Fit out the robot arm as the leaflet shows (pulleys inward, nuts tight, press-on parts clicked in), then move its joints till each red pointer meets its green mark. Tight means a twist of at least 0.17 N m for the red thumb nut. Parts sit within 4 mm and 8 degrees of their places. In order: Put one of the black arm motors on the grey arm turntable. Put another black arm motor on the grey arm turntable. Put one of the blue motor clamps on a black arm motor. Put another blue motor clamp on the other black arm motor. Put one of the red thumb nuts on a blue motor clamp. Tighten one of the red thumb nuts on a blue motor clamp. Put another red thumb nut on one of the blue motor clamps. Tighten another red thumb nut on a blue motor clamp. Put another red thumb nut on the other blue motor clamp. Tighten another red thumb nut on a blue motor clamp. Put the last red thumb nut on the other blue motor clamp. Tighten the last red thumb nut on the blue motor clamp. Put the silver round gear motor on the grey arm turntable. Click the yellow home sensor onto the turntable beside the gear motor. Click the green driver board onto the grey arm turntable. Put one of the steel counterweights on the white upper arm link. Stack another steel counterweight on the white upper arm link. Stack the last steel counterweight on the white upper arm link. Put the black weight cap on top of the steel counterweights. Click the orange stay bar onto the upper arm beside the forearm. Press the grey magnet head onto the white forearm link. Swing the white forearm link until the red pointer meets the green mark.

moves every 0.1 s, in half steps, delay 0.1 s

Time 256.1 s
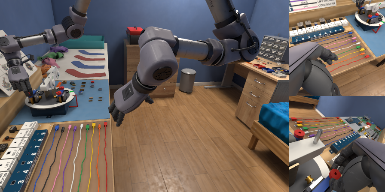C527 R360603450512599499554493416016t514532623i522564625m505562624r489540564l473538558e407529496 L494571374522581555594468509096t515512623i526395624m505394625r484394622l460398603e575523392

R502500499510608502500m500492497l500500498
R502500499510608502500t504521493i499487496m500491497r500500497l500500498
R502500499509608505500m500492497r500501497l500500498
R502500499511606504500t504520494i499488497m500493498l500501498
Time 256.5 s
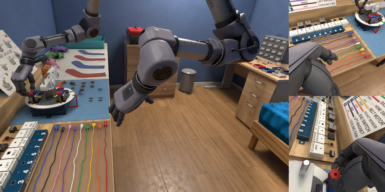C527 R360603450510600499468502405016t514531624i522563625m505561624r489540560l473538555e424530514 L494571374522581555594468509096t515512623i526395624m505394625r484394622l460398603e575523392

R501500497511610504500t504518494i499489497m500495498r500501497l500501498
R501500497511608504500t504516494i499491497l500501498
R501500497513608505500t503514496i499492498m500497499r500501498l500501498
R498500496515608504500t503513496i499493498m500498499
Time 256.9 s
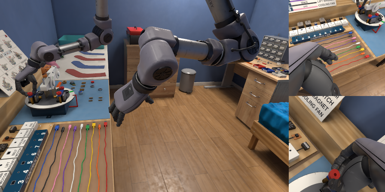C527 R360603450508600499414506449016t514531624i522563625m505561624r488542557l473539553e444537506 L494571374522581555594468509096t515512623i526395624m505394625r484394622l460398603e575523392

R498500496514608503500t502513496r500501499l500501499
R498500496512608503500t502513496
R498500496512610503500i499494498
R497500499514610503500t503513496
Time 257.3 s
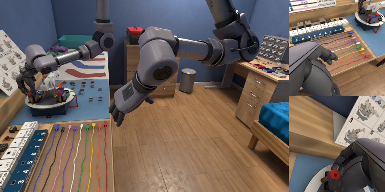C527 R360603449507600503407505538017t514530624i522562625m505561624r488543556l472540551e449541485 L494571374522581554594468509096t515512623i526395624m505394625r484394622l460398603e575523392

R497500499514610503500t504514496i499493498m500497499
R497498497514610503500t504516495
R496498500513606501500m500496499
R496498500511598500500t501507498i500497499m500498499
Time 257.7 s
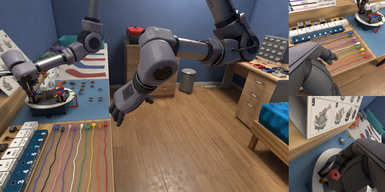C527 R360603449508600505464498593017t514530624i522563625m505561624r488543555l472540551e436540466 L494571374522581555594468509096t515512623i526395624m505394625r484394622l460398603e575523392

R496498502511586500500t500499500i500499500m500500499
R496498502508556499500i500501500m500500499
R498496501504522498500t501499500m500501500
R498498501502506499500t501499500i500501500m500501500
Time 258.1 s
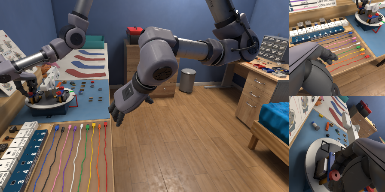C527 R360603449511599506515492599020t513528624i522563625m505563624r488543555l472540551e420534457 L494571374522581555594468509096t515512623i526395624m505394625r484394622l460398603e575523392

Rt501499500i500502500m500502500
Rt501497500i500504500m500503500
Rm500503500
R502500499498490501500r500500501l500500501
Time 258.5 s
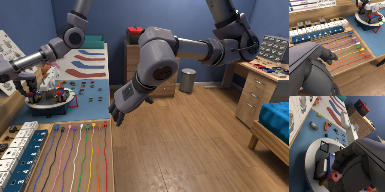C527 R359603450511599507516492598025t514526624i522566625m505565624r488543555l472540551e419533456 L494571374522581555594468509096t515512623i526395624m505394625r484394622l460398603e575523392

R504498498496462500500i500501500m500502500r500499505l500499504
R506498498493432499500i500501500m500502501
R504498498490410498500t501500500i500501500r500499505l500499505
R502500499488398498500r500499505l500499504
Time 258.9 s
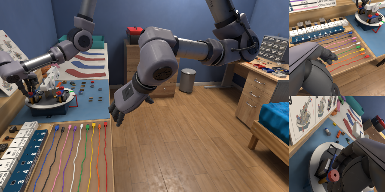C527 R360602449510599506488495599028t514524624i522568625m505567624r488542559l473539554e427537460 L494571374522581555594468509096t515512623i526395624m505394625r484394622l460398603e575523392

R503500501488394498500r500499505l500499504
R503500501488394498500r500499504
R500500500488390498500
R501500502487390499500
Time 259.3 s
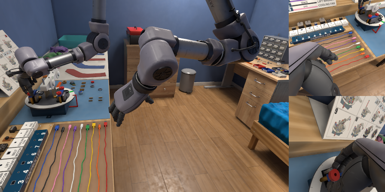C527 R360602449508600505416504554029t515524624i522568625m505568625r489540566l473538559e445541474 L494571374522581555594468509096t515512623i526395624m505394625r484394622l460398603e575523392

R501498502487392499500
R501498502487394499500
R498498501487396499500
R499498503486394497500
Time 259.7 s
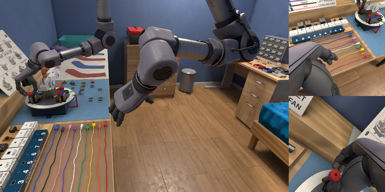C527 R361603449507600502404507474029t515524624i522568625m505568625r489540566l473538559e449540495 L494571374522581555594468509096t515512623i526395624m505394625r484394622l460398603e575523391

R499498503486394497500
R498498501486392497500
R498498501487394495500
R496498502487394495500
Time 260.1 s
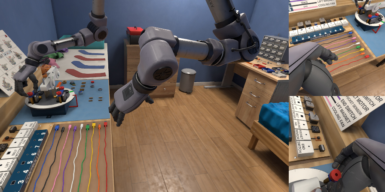C527 R361603449508600500453504412029t515524624i522568625m505568625r489540566l473538559e435533513 L494571374522581555594468509096t515512623i526395624m505394625r484394622l460398603e575523392

R496496502485392496500
R497494499485392496500t500502500i500498500m500498500
R497496499487392495500t500504500i500496500m500495500
R497498499489396494500t500504500i500496500m500495500
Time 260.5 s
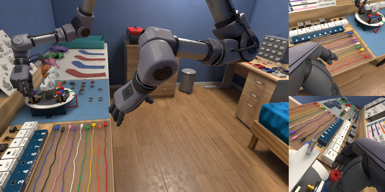C527 R360603450510599498531495405027t515525624i522568625m505567625r489540566l473538559e415529508 L494571374522581555594468509096t515512623i526395624m505394625r484394622l460398603e575523392

R497500499491410495500t500504500i500496500m500495500
R499502498494438496500t500504500i500496500
R501502497501498497500i500501500m500499500
R503502501508556499500t500506499i500497499m500497499
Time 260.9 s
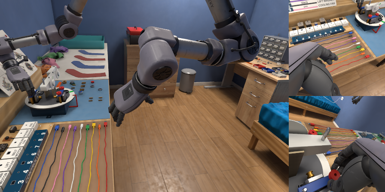C527 R360603449513599498575489435019t516528624i522564626m505562625r489540566l473538559e403528487 L494571374522581554594468509096t515512623i526395624m505394625r484394622l460398603e575523392

R503502503512588502500t501515495i499493498m500493497r500500497l500500498
R504502500512602502500t504521493i499489497m500490495
R505500502510610502500t505519494i499491497m500491496r500500497l500500497
R507500501510608502500i499490497m500492497r500500497
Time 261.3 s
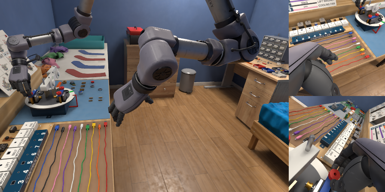C527 R360603449511599499518497402015t512532623i522563625m505560624r489540563l473538558e413529505 L493571374522581555594468509096t515512623i526395624m505394625r484394622l460398603e575523391

R506502499508606503500l500500498
R506500498508608503500t505515495r500500497l500500498
R506500498510608502500t505515496i499491498m500493498r500500497l500500498
R505500496511608504500t504513496i499492498m500494498l500501498
